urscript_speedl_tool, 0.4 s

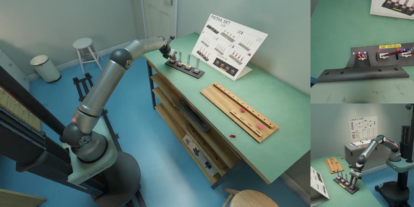R 84 643 971, 39 80 45, 75 0 -66, 32. Base. Camera 697, -6 77 64, 100 8 0

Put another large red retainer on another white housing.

speedl(in_tool([-0.062, 0.093, -0.095, 0.02, -0.09, -0.07]), a=5)
rq_move(171)
set_base([0.000, 0.000, 0.000])
